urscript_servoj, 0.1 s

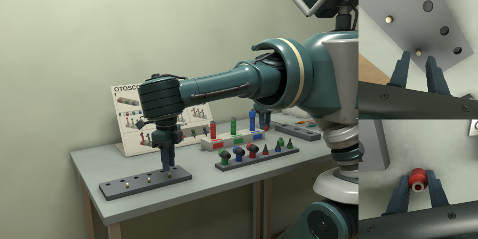R joints 73 30 -83 67 -104 84 27, 567 -204 820, 0 -1 -100, -18 98 -1, 28. L joints 109 98 -123 124 -100 79 -114, 299 415 859, 0 0 -100, 62 -79 1, 26. Torso joints 369. Base. Camera -587 796 1248, 87 -42 -24, -44 -89 -5
servoj([1.2794, 0.5215, -1.4424, 1.1737, -1.8067, 1.4606, 0.4714]) # right
rq_move(190) # right
servoj([1.8980, 1.7048, -2.1478, 2.1705, -1.7486, 1.3823, -1.9835]) # left
rq_move(195) # left
set_torso([0.369])
set_base([0.000, 0.000, 0.0000])

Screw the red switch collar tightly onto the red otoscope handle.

servoj([1.3059, 0.5217, -1.4366, 1.2036, -1.7957, 1.4931, 0.4670]) # right
rq_move(204) # right
servoj([1.8980, 1.7062, -2.1477, 2.1707, -1.7488, 1.3821, -1.9845]) # left
set_base([0.000, 0.000, -0.0001])
